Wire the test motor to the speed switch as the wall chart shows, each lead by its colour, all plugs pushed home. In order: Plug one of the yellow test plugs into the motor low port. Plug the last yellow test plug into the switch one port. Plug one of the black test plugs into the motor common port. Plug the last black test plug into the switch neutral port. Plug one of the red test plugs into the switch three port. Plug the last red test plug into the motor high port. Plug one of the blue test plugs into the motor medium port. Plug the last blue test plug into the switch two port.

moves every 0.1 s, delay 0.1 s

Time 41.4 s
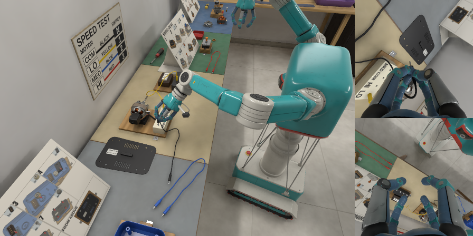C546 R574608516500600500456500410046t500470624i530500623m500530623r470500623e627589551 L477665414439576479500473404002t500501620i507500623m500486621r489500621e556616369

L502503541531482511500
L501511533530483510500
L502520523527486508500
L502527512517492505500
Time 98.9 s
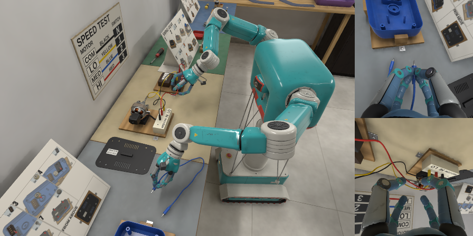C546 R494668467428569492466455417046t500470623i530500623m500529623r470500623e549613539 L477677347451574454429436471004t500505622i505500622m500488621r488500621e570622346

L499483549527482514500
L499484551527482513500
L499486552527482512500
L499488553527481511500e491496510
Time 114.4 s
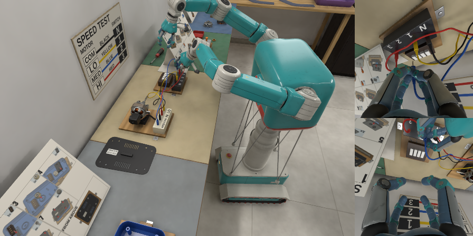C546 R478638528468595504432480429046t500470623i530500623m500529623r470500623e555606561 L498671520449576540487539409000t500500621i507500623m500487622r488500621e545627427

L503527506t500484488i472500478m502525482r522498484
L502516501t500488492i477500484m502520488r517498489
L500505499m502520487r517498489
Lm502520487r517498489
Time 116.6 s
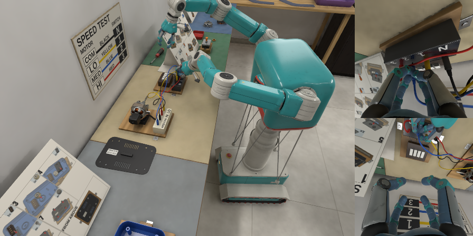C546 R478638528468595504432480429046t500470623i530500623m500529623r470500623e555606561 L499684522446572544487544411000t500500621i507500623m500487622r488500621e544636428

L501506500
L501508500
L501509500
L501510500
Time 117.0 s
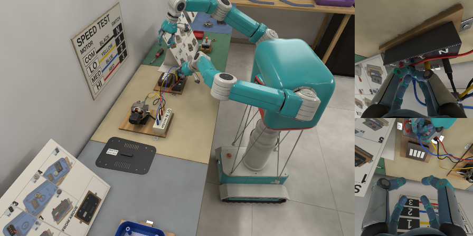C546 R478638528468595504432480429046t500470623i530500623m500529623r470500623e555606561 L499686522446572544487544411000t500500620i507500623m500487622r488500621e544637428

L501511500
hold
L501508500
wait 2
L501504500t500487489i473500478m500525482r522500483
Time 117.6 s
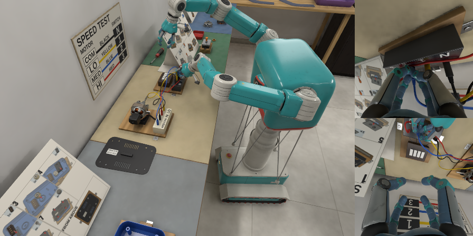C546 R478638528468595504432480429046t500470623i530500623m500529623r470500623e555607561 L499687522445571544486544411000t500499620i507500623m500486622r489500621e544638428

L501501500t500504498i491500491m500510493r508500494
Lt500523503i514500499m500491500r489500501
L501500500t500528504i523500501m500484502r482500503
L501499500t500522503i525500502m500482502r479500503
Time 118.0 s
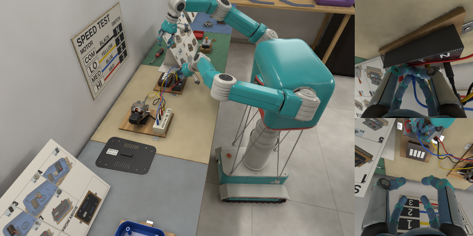C546 R478638528468595504432480429046t500470623i530500623m500529623r470500623e555607561 L499687522446572544487544411022t500516622i513500620m500481622r482500621e544638428

L501498500t500515501i524500502r484500502
Lt500512501i521500501m500495500r494500500
L501501500t500511501i520500502r499500500
L501500499t500510502i520500503m500501500r502500500
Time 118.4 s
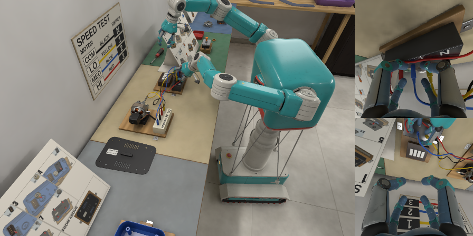C546 R478638528468595504432480429046t500470623i530500623m500529623r470500623e555606561 L499686522446572544487544411044t500526621i525500620m500469623r468500623e544638428

L501500498t500506502i513500503
L503497496t500498500i500500502m500506499r506500498
L506493494t500492498i491500499m500512496r512500496
L510486492t500487496i485500496m500516494r516500494e498488491
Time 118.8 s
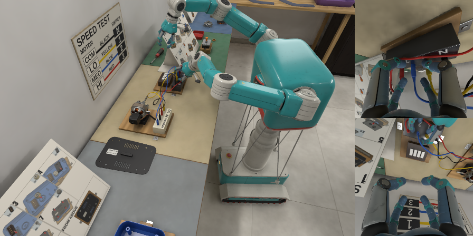C546 R478638528468595504432480429046t500470623i530500623m500529623r470500623e555607561 L500685521447573544487544411044t500529622i529500621m500472622r472500622e544637428

Re501499500 L513479490t500503501i503500502m500496501r496500501e498483487
Re501497500 L517473486e499480482
L521466483i510500504m500489504r489500504e500475480
L522465484
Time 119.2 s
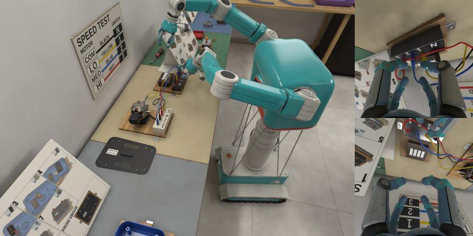C546 R478638528468595504432480429046t500470623i530500623m500529623r470500623e555606561 L506676516446572544487544411042t500528622i527500622m500473622r473500622e543630422

L518464487
L511477492
L504491497
hold
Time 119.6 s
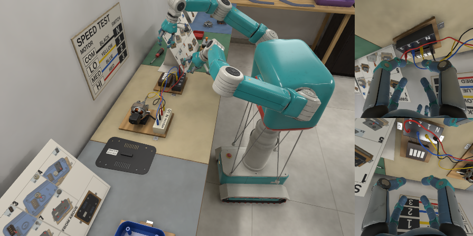C546 R478638528468595504432480429046t500470623i530500623m500529623r470500623e555606561 L512664511446572543487544411046t500530623i530500623m500470623r470500623e544622415

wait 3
L501499500
L501500500
hold
hold
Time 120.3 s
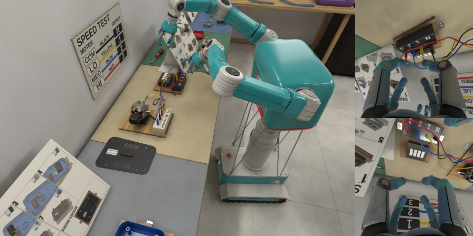C546 R478638528468595504432480429046t500470623i530500623m500529623r470500623e555606561 L512664512446572543487544411046t500530623i530500623m500470623r470500623e544622415

hold
L501486500
L501473500
L501464500
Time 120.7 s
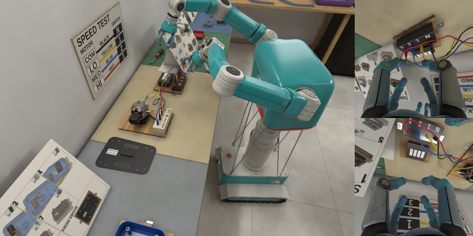C546 R478638528468595504432480429046t500470623i530500623m500529623r470500623e555606561 L512661512446572544487544411046t500530623i530500623m500470623r470500623e544621415

L501463500
L500476500
hold
L501498500
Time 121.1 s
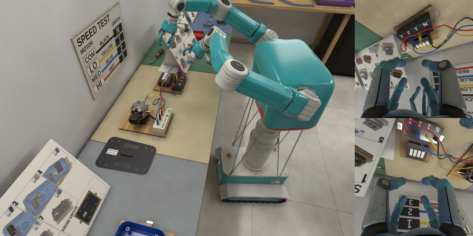C546 R478638528468595504432480429046t500470623i530500623m500529623r470500623e555606561 L512650512447573543487544411046t500530623i530500623m500470623r470500623e546615415

hold
hold
L501499500
hold
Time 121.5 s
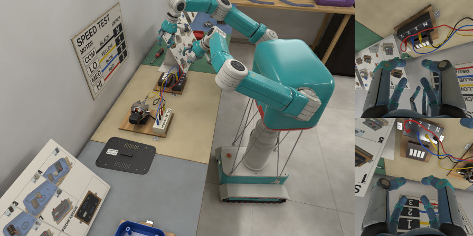C546 R478638528468595504432480429046t500470623i530500623m500529623r470500623e555606561 L512649512447572543487544411046t500530623i530500623m500470623r470500623e546615415

hold
hold
hold
hold
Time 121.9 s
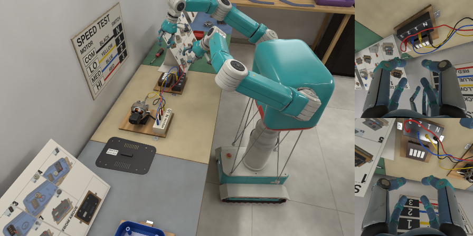C546 R478638528468595504432480429046t500470623i530500623m500529623r470500623e555606561 L512650512447572543487544411046t500530623i530500623m500470623r470500623e546615415

done
